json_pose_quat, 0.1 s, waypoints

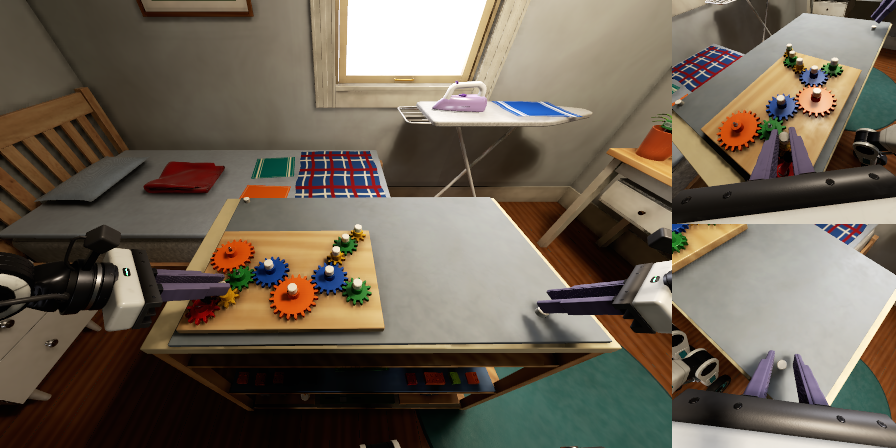R 334 -478 57, 42 22 -88, 47 -88 0, 35. L 422 201 92, 40 -57 -72, -82 -58 1, 19. Base. Camera 152 -9 491, 73 -8 -68, -10 -99 0
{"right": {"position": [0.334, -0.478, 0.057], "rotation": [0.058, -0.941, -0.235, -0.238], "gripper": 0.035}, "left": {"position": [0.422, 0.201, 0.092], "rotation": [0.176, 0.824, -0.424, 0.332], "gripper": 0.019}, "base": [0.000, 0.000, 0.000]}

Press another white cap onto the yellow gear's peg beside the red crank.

{"right": {"position": [0.334, -0.477, 0.058]}, "left": {"position": [0.423, 0.201, 0.092], "rotation": [0.175, 0.824, -0.423, 0.332], "gripper": 0.000}, "base": [0.000, 0.000, -0.001]}
